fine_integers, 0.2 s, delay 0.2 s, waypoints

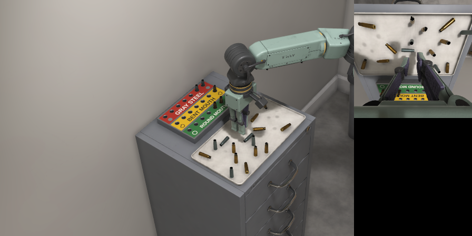R 667 20 851, 1 0 -100, 0 100 0, 19. Base. Camera -59 950 1998, 54 -50 -68, -74 -66 -10
66660,1963,85143,-30,31326,-57,1855,0,0,0

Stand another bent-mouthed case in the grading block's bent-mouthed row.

61405,3714,85119,-23,31399,-24,1857,-9,3,1
